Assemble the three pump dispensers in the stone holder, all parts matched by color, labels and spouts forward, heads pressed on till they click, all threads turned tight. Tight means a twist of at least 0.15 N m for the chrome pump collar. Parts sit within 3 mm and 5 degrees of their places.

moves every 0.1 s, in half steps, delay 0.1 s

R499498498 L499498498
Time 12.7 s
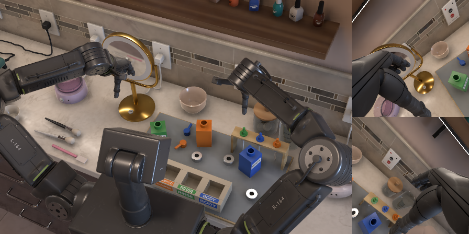C549 R532747484500600500539500592080t513490603i518589604m503590605r489590602l476588586e561703395 L443750508500600500461500408081t513510603i518411604m503410605r489410602l476412586e365710452

R499494498 L499494498
R499482498e501484502 L499482498e503482501
R501464496e501466502 L501464496e503464501
R501446496e500450500 L501446496e503450501
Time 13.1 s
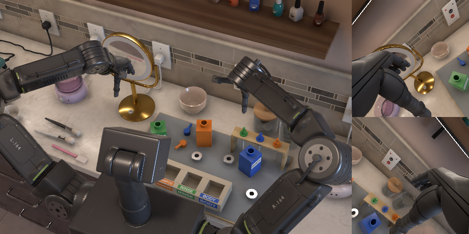C549 R532745484500600500539500592080t513490603i518589604m503590605r489590602l476588586e561702395 L443749508500600500461500408081t513510603i518411604m503410605r489410602l476412586e365710452

R501438496e498448501 L501438496e503446501
R501440497e499448503 L499440498e503446501
R499444498e499448503 L499442498e503446501
R499448498e501448502 L499446498e503446501
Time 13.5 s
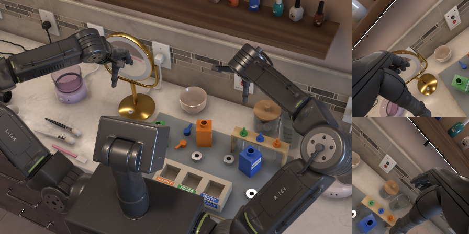C549 R532734483500600500539500592080t513490603i518589604m503590605r489590602l476588586e560693395 L442738507500600500461500408081t513510603i518411604m503410605r489410602l476412586e365701452

R499448498e501448502 L501448497e503446501
R501456496e503450501 L501456496e501450502
R501470496e503462501 L501470496e499462504
hold
